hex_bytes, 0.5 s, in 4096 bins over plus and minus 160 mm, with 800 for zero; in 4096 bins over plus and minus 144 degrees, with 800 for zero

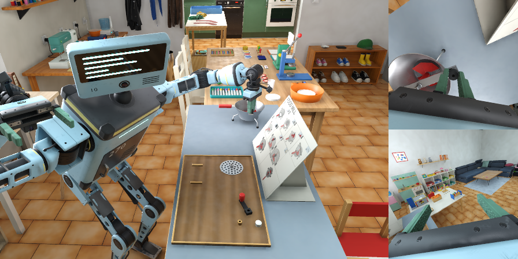R -352 330 564, 75 17 -64, -63 -9 -77, 110. L 287 700 1369, 0 100 1, -66 0 -75, 22. Base. Camera 823, -1 51 86, 100 3 0

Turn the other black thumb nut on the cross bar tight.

8008008008008008000007FB7FE8038007FEB55D79800800800
